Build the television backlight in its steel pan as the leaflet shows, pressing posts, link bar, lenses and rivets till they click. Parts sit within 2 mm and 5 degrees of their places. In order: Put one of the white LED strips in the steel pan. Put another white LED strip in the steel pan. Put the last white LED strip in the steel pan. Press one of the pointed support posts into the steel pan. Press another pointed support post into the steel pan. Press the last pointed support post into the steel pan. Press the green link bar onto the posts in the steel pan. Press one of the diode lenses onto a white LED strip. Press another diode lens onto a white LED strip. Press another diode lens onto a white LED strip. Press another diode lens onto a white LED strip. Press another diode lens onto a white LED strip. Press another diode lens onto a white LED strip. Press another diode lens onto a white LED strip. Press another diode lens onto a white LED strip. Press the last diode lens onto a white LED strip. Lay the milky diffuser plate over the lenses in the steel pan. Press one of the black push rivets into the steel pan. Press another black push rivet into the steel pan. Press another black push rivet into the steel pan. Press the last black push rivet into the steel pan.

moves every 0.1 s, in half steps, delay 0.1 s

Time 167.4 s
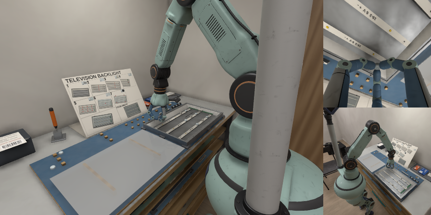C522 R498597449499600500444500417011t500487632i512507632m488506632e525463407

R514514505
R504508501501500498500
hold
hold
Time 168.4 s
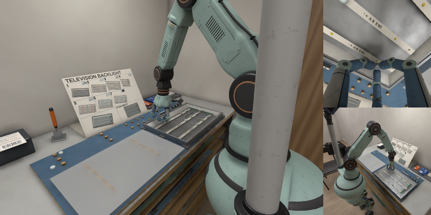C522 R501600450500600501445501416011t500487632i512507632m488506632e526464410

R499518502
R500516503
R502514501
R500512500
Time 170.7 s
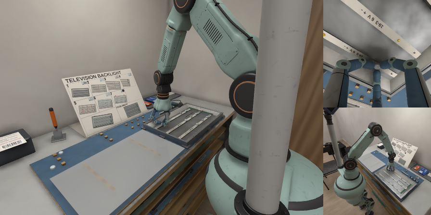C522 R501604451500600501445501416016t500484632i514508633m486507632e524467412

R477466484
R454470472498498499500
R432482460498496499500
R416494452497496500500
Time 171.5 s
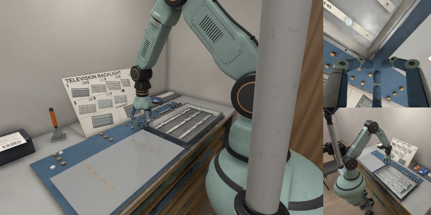C522 R472597433501600499449500414021t500482632i516509633m484509632e513466400

R414500448497496500500
R414502448497496500500
R411500449497496500500
R412500447497496500500
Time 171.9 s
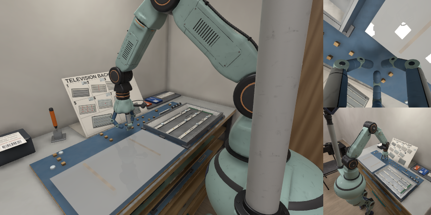C522 R453597421502600498452499412021t500482632i516509633m484509632e503471394

R414500448499496502500
R414500448499494502500
R412502447497494500500
R414502448497496500500
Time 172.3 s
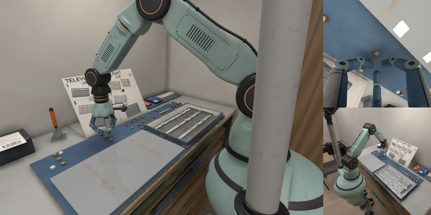C522 R436597411502600497455498411021t500482632i516509633m484509632e497476390

R412500450497496500500
R411500449
R414502448500496500500
R414502448500496500500
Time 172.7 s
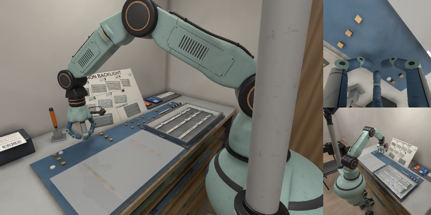C522 R414597398503600496458498409021t500482632i516509633m484509632e485490382

R424500454497496500500
R438500462
R458506475499498502500
R477512487
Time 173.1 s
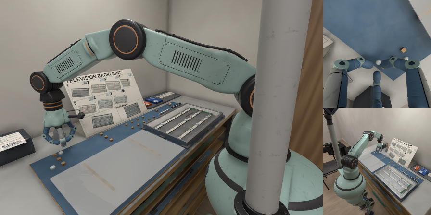C522 R401597390504600495460497409021t500482632i516509633m484509632e479501378

R489508494
R496502499
hold
hold
hold
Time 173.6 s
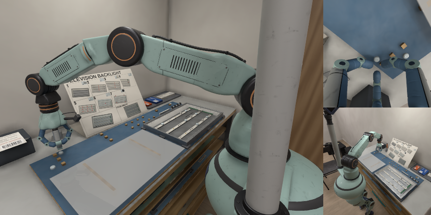C522 R399598389503600495460496408021t500482632i516509633m484509632e477505377

R500508500
R500516500
R500522500
R500522500
R500520500
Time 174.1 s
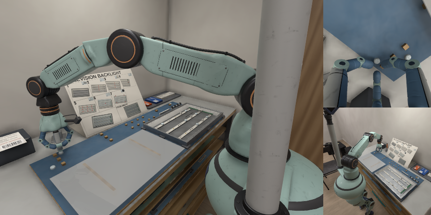C522 R399602389503600495460496408021t500482632i516509633m484509632e476508378

R500520500
R500520500
R500518500
hold
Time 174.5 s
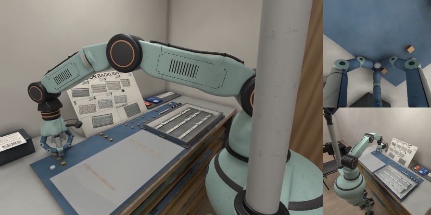C522 R399606389503600495460496408021t500482632i516509633m484509632e476510378

hold
Rt500499501
Rm500501501
Rt500505501i495498500m504498501
hold
R500502500t500505500i495497500m504498500
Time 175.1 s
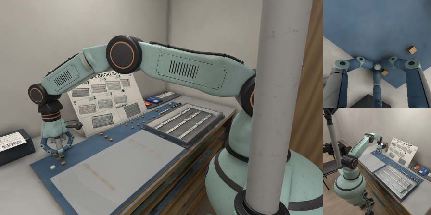C522 R399607389503600495460496408017t500484633i514508633m485509633e476510378

Rt500501499i498499499m502499499
Rt500502498i496497497m505497497
Ri496497496
Rt500503498i496497497
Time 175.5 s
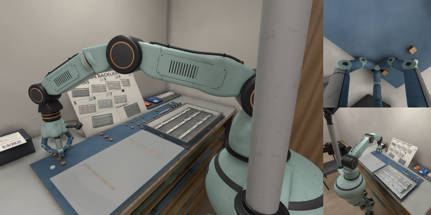C522 R399607389503600495460496408012t500486632i511507633m487507632e476510378

hold
Ri495497497
Rt500504498m505497497
R500500500i494497496m506497497
R500494500t500505497i493496495m507497496
R500484500
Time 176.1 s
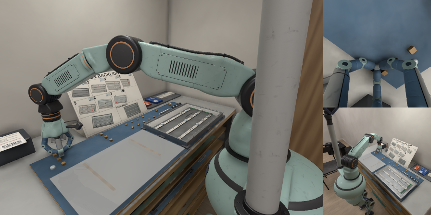C522 R399606389503600495460496408011t500486632i511507632m488507632e476510378

R500470500t500506496i492495494m508496495
R508460503
R532462514
R560468527
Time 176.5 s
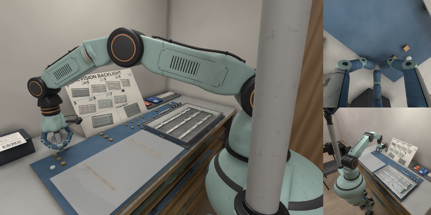C522 R400600389503600495460496408011t500487632i512506632m488507632e477506378

R584482535502500501500
R595494541
R598500543
R597500542501500498500
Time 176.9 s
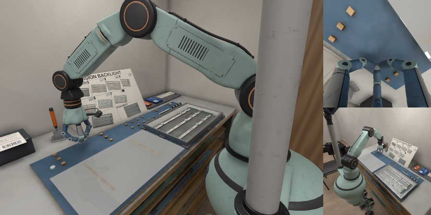C522 R422597399502600496460497408011t500487632i512506632m488507632e488483383

R599500542
R599500542503498500500
R599500542
R597500542
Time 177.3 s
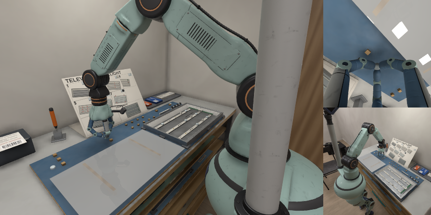C522 R441597407501600497461498408011t500487632i512506632m488507632e496474387

R598500543
R599500542502500501500
R599500542
R598500543
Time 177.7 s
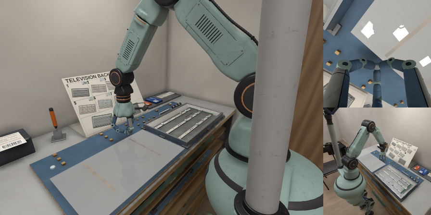C522 R465597418500600498461498408011t500487632i512506632m488507632e509464393

R598500543501500498500i491495494m507495495
R598500543503502500500
R598500540
R598498540503500500500
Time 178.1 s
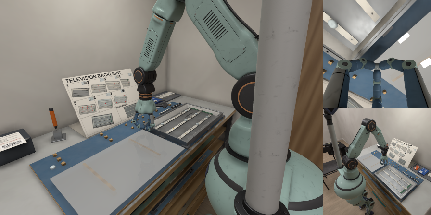C522 R484597426499600499460499408011t500486632i511506632m488507632e517461397

R599500542
R597500542
R589500539501500498500
R574502532
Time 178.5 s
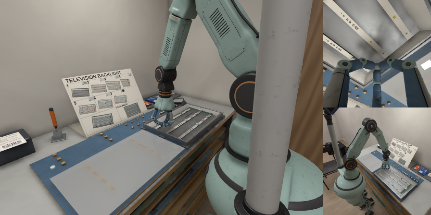C522 R505597435499600500460499408011t500486632i511506632m488507632e527458402

R547508521
R524514511
R509512505
hold
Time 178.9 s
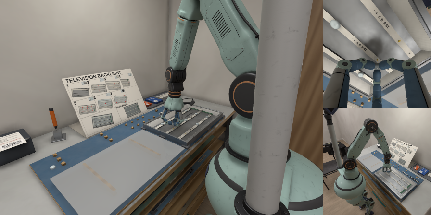C522 R515599440499600500460500408011t500486632i511506632m488507632e532458406

hold
R498500499502500501500
hold
hold
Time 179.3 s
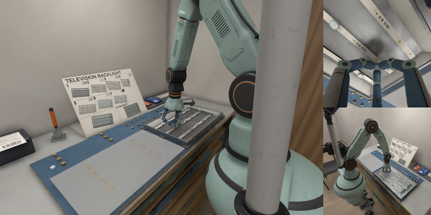C522 R514599439499600501460500408011t500486632i511506632m488507632e532458406

R500500500
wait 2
R500508500
R500516500
R500518500
R500516500
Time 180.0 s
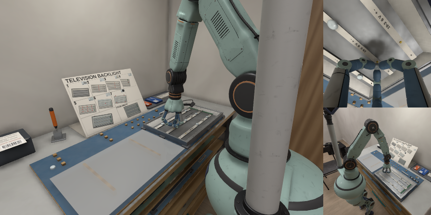C522 R514601439499600501460500408011t500486632i511506632m488507632e531460408

R500514500
R500512500
R500512500
R500514500
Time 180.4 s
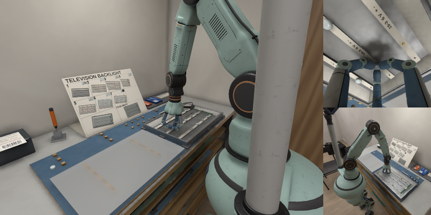C522 R515604439499600501460500408011t500486632i511506632m488507632e530461409

R500518500
R499518502
R499518502m509495495
R499514502
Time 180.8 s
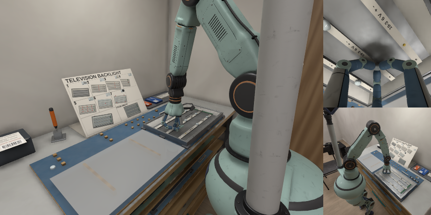C522 R515605439499600501460501408011t500487631i512507631m488507631e529462410

R497508500
R497502500
R499496502
R499494502
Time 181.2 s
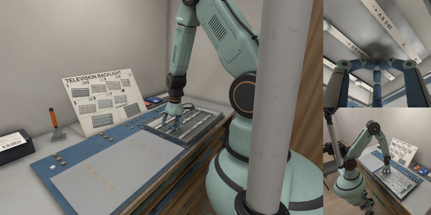C522 R515605439499600501460501408011t500486631i512506632m488507632e529462410

R500494500
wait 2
R500498500t500505497i493496495m506497496
R500500500t500502499i497499498m502499498
Rt500499500i501501500m499501500
R500496500t500496500i503502500m497502500
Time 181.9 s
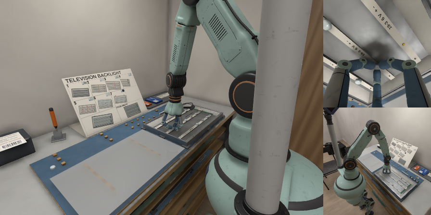C522 R515604439499600501460501408011t500486632i512506633m488507632e530461409

R498484499t500495500i504502500m496502500
R495472496i504502500
R477468484
R452470470m499501500
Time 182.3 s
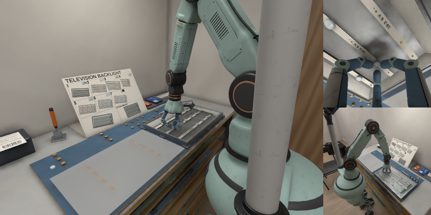C522 R514601439499600501460501408019t500482632i515508633m485508632e531459407

R430482456
R418494449
R413500445
R412502444
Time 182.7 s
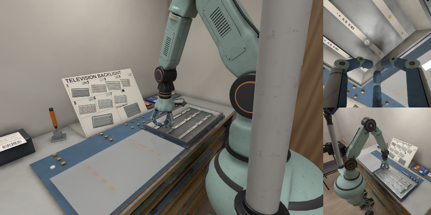C522 R500597430499600501460501408021t500481632i516509633m484509632e526457399

R413500445
R413500445
R412500444
R412500444
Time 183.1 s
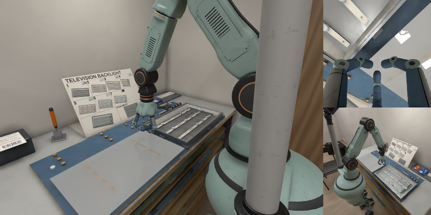C522 R479597416499600501460501408021t500481632i516509633m484509632e515460391

R412500444
R415502447
R413500445
R412500444
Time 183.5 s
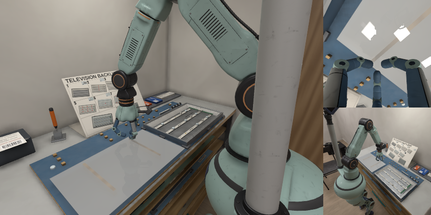C522 R459597404499600501460500408021t500481632i516509633m484509632e505464385

R413500445
R413500445
R415500447
R413502445
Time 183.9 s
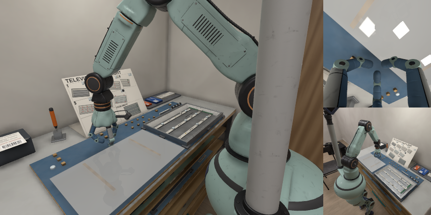C522 R442597393499600501460500408021t500481632i516509633m484509632e499469380

R415502447
R413500443
R413500443
R416500448
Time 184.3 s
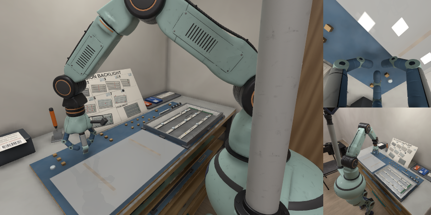C522 R423597381499600500460500408021t500481632i516509633m484509632e489478373

R424500454
R435502460
R456506471
R478510486
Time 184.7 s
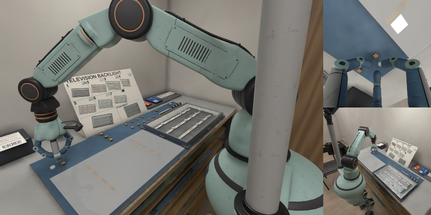C522 R407597370499600500460500408021t500481632i516509633m484509632e481489367

R491508495
hold
hold
hold
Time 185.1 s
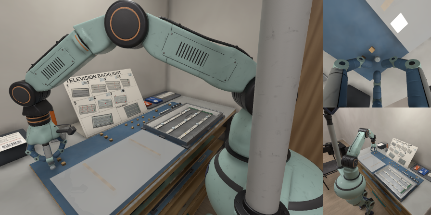C522 R404598368499600500460500408021t500481632i516509633m484509632e480493366

hold
R500508500
R500516500
R498520499
R498522499
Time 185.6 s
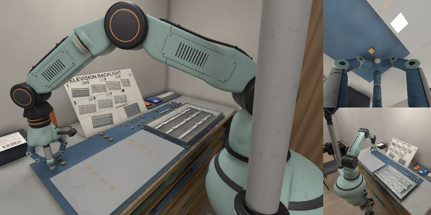C522 R404600368499600500460500408021t500481632i516509633m484509632e479494366

R500522500
R499520502
R500520500
R500518500
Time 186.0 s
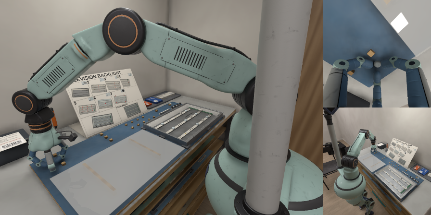C522 R403606368499600500460500408021t500481632i516509633m484509632e478497366

R500510500
hold
hold
Rt500505500i496498500m504498500
hold
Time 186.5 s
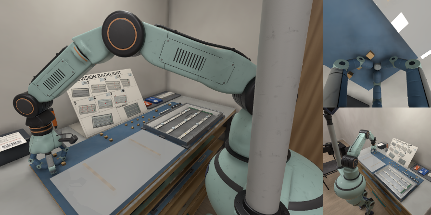C522 R403607368499600500460500408021t500481632i516509632m484509632e478498366

Rt500505500i495498500m504497500
Rt500499500i499500500m501499500
Rt500502498i496498497m504498497
Ri496498497m504498497
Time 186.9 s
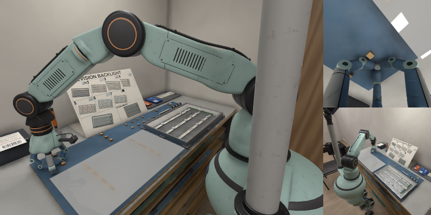C522 R403607368499600500460500408013t500485632i513507632m488507632e478498366

Rt500503498i496498497m504498497
Rt500503499i496498498
Rm504497498
Rt500504498i495497497m505497497
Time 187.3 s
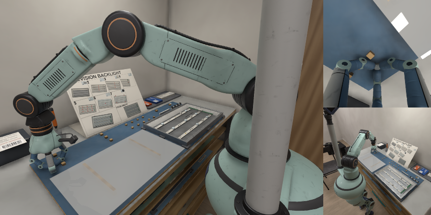C522 R403607368499600500460500408011t500486632i512507631m489507632e478498366

R500496500i494497496m506496496
R500490500t500505497i493496496
R500478500m507496495
R503464500
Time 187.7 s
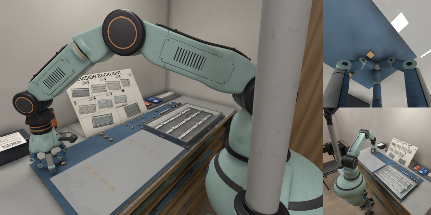C522 R403604368499600500460500408011t500486632i512507632m488506632e478496366

R519460508
R546464523500504500500i493495495m508496495
R571476535498506499500
R589488541498506499500
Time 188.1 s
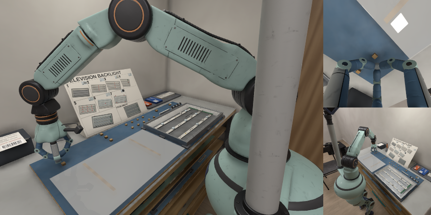C522 R410597371498600500458499409011t500486632i512507632m489506632e482488368

R599496546501508498500
R599500546501508498500
R599500546501508498500
R597500548500508500500
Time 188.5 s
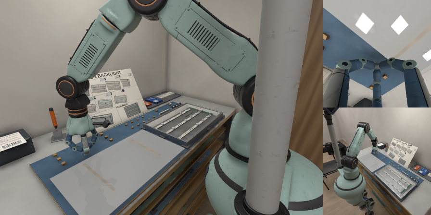C522 R431597381498600500453499412011t500486632i512507632m489506632e492474373

R596500546498508499500
R599500546500508497500t500506496
R597500545501508498500
R596500546501508498500
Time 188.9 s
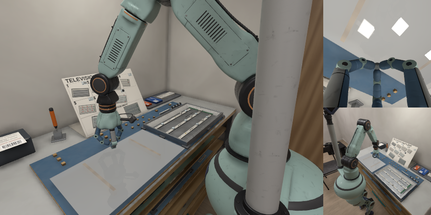C522 R455597393498600500447499415011t500486632i512507632m489506632e505463380

R597500548500508497500
R599500546500508497500
R595500543501506498500
R597500545501508498500
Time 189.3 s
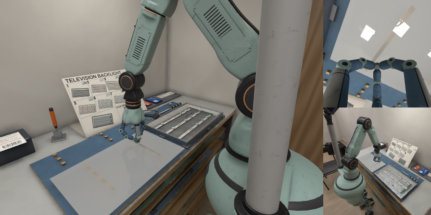C522 R474597402499600500443499418011t500486632i512507632m489506632e512459385

R599500546501508498500
R596500546501508498500
R596500546500508500500
R596500546500508500500
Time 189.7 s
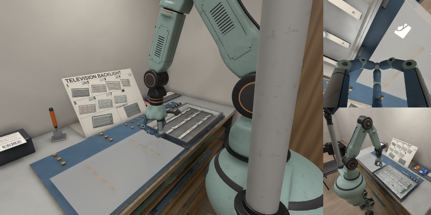C522 R496597412498600500438499421011t500486632i512507632m489506632e522455390

R596500546501508498500
R597500548500508497500
R593500544500506497500
R582500538501506498500
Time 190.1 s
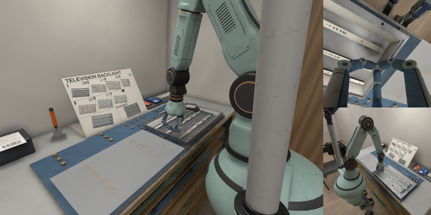C522 R517597423499600500434499425011t500486632i512507632m489506632e532453397

R561506529
R535514517501502498500
R515516507
R506508502
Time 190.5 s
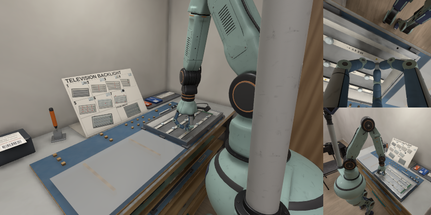C522 R529599428499600500432500427011t500486632i512507632m489506632e538453402

hold
hold
hold
hold
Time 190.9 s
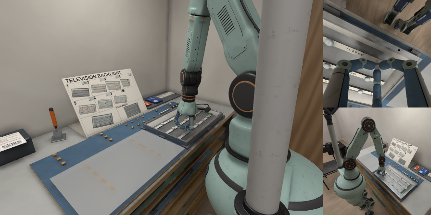C522 R529599428499600501432500427011t500486632i512507632m489506632e538454403

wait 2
R499508502
R497516500
R497520500
R500516500
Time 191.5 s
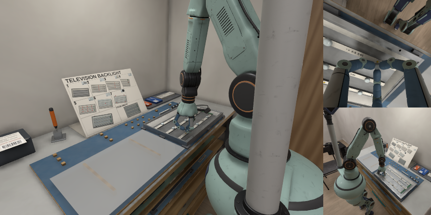C522 R529601428499600501432500427011t500486632i512507632m489506632e537455404

R500514500
R500512500
R500512500
R500512500
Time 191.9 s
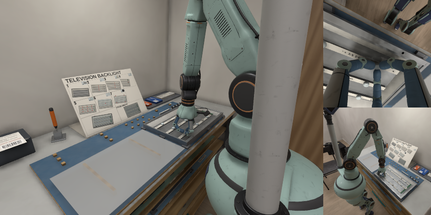C522 R529604428499600501432500427011t500486632i512507632m489507631e535458407

R500516500m506496496
R500518500
R500518500m508495496
R500514500
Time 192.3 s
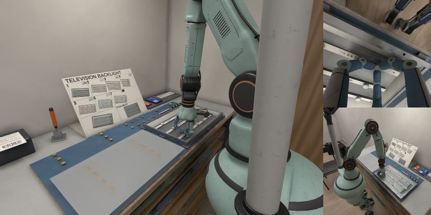C522 R529605428499600501432500427012t500486631i512507631m488507629e535458408

R499508502498502499500
R499500502
R500496500
R500494500
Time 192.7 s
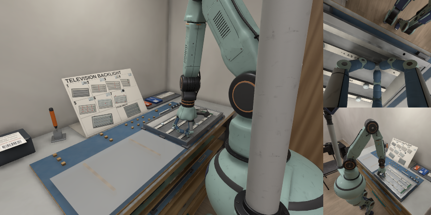C522 R529605428500600501431500427011t500486631i512507631m489507630e535458408

R500494500
hold
Ri492496494
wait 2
Rt500503498i496498497m504498497
R500500500t500499500i500499500m501500500
Rt500498500i502501500m498501500
